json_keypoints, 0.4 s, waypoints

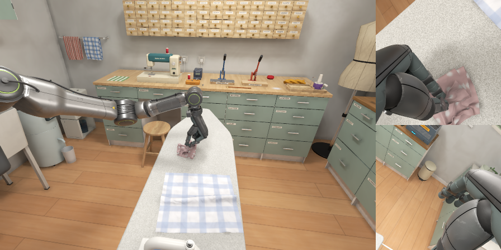R 709 44 1567, 0 0 -100, 100 0 0, 114, tips 18 -13 147, 25 124 148, 5 125 149, -15 125 145, -33 123 122. L 590 615 926, -53 0 -85, -85 0 53, 0, tips 18 -47 149, 19 -63 150, 8 -54 75, -12 -51 67, -26 -50 60. Camera 686 -169 1469, -11 87 -48, 99 14 1
{"right": {"points": [709.5, 44.7, 1687.0, 642.2, 44.4, 1567.1, 776.4, 44.4, 1566.8], "thumb": [17.7, -12.6, 147.0], "index": [25.1, 124.1, 148.4], "middle": [4.7, 124.6, 149.1], "ring": [-14.9, 125.1, 144.7], "little": [-33.4, 122.9, 122.4]}, "left": {"points": [653.0, 615.2, 1027.7, 581.2, 615.2, 931.0, 598.2, 615.2, 920.5], "thumb": [17.7, -47.4, 148.9], "index": [19.3, -63.5, 150.1], "middle": [7.7, -53.8, 74.7], "ring": [-11.9, -50.8, 66.7], "little": [-26.2, -49.9, 60.4]}}

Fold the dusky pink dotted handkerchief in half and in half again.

{"right": {"points": [709.0, 44.8, 1687.1, 641.8, 44.6, 1567.2, 776.0, 44.8, 1567.1]}, "left": {"points": [656.9, 615.3, 1017.1, 585.3, 615.7, 920.3, 602.4, 615.7, 909.7], "thumb": [19.0, -64.1, 143.1], "index": [22.0, -45.3, 143.8], "middle": [7.7, -53.8, 74.6], "ring": [-12.6, -50.8, 67.1], "little": [-25.5, -49.3, 60.5]}}
